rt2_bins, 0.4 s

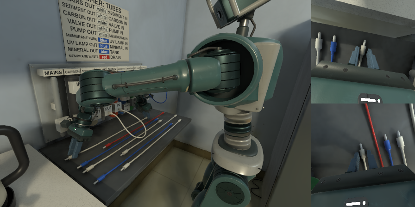R 538 -174 18, -3 -42 -91, -100 9 0, 24. L 554 357 18, 2 42 -91, 100 -5 0, 24. Base. Camera -8 631 427, 49 -82 -30, -85 -52 4

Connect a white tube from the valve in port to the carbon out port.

0 128 128 126 128 128 128 200 128 128 125 128 128 128 200 128 128 128
